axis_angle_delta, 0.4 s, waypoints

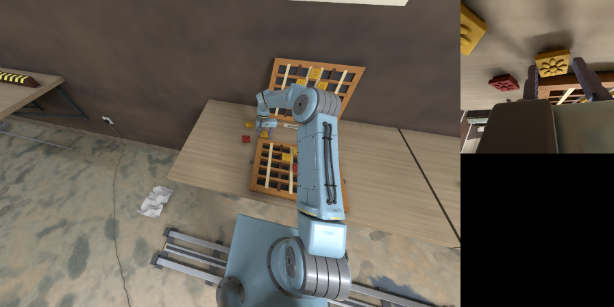R 634 183 25, -17 -4 -99, 18 -98 1, 51. Base. Camera 11 202 657, 57 14 -81, 24 -97 0

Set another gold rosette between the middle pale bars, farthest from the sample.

position: 0.0 0.0 -0.2; gripper: 1.1
base: 0.0 0.0 0.0
